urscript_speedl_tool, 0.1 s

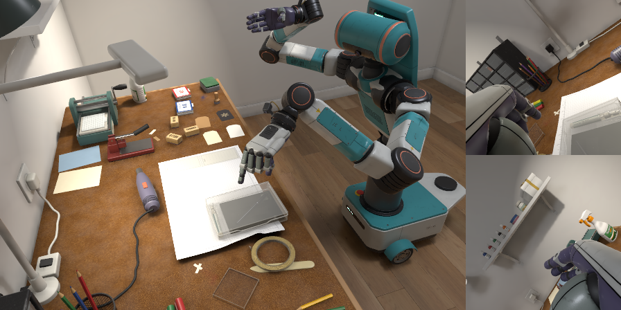R 80 348 1249, -45 -7 -89, -89 8 45, 93, tips 15 -10 122, 21 103 119, 4 105 123, -13 105 119, -28 101 98. L 12 581 707, -17 96 -24, 71 29 65, 55, tips 15 3 123, 15 -98 120, 6 -36 86, -9 -31 78, -18 -32 70. Camera 710, -5 59 81, 100 8 0

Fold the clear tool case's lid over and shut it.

speedl(in_tool([0.000, 0.000, 0.000, 0.00, 0.00, 0.00]), a=5) # right
rq_move(0) # right
set_thumb([0.000, 0.000, 0.000]) # right
set_index([0.000, 0.000, 0.000]) # right
set_middle([0.000, 0.000, 0.000]) # right
set_ring([0.000, 0.000, 0.000]) # right
set_little([0.000, 0.000, 0.000]) # right
speedl(in_tool([0.154, 0.008, 0.056, -0.28, -0.25, 0.63]), a=5) # left
rq_move(98) # left
set_thumb([0.000, -0.023, 0.002]) # left
set_index([0.000, 0.028, 0.008]) # left
set_middle([0.000, 0.000, 0.000]) # left
set_ring([0.000, 0.000, 0.000]) # left
set_little([0.000, 0.000, 0.000]) # left
